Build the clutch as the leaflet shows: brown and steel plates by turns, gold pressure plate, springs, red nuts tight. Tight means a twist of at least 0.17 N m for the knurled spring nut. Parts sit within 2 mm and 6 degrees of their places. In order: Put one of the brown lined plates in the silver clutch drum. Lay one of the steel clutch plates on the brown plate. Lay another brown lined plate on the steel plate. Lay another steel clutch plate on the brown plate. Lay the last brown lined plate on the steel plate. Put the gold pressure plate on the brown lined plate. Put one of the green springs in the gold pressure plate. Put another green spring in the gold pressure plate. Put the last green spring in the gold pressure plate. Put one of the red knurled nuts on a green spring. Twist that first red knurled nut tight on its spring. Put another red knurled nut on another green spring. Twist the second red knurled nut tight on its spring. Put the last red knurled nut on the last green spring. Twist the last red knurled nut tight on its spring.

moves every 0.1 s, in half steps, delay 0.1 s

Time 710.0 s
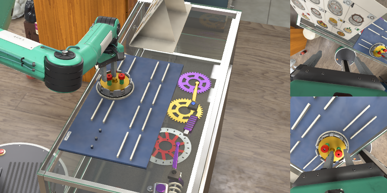C541 R473775599500600500431500427032e448701512 L485721698500600501499501400110e422675766

R498498499498388499500e502492504
R498498499498388499500
R498498499500388500500
R497500498500390500500
R497500498500390500500
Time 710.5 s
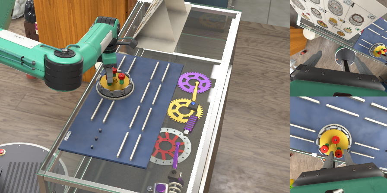C541 R473776599500600500528500404032e448700512 L485721698500600501499501400110e422676766

R497498498498392499500e503494506
R498498499498412499500
R497498501500436500467
R498498499500468500500
hold
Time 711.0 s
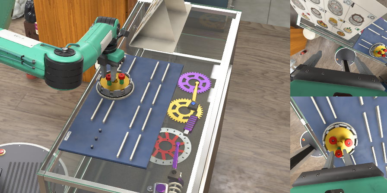C541 R473776600500600500588500453022e448699512 L485721698500600501500501400110e422676766

R498498499500502500500
hold
hold
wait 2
R498498499500532500500
R498498499500566500500
